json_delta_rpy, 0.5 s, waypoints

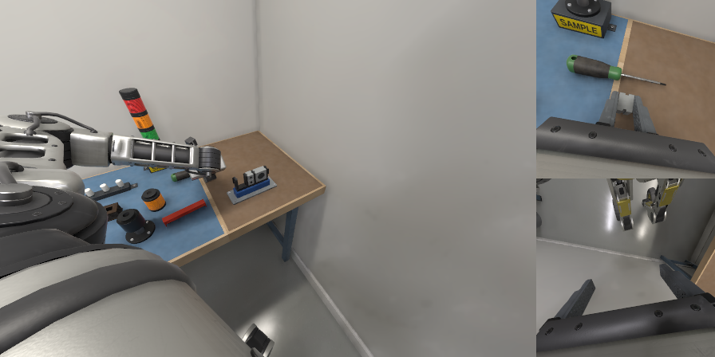R 236 -155 327, 0 0 -100, 0 100 0, 110. L 393 534 40, 28 65 -71, 91 -40 0, 24. Base. Head 35 42. Camera 109 48 469, 61 43 -67, 57 -82 0

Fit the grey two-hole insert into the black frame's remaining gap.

{"left": {"position": {"x": 0.5, "y": -0.8, "z": 8.8}, "rotation": {"roll": 0.0, "pitch": 0.0, "yaw": -1.1}, "grip": 0.15}}
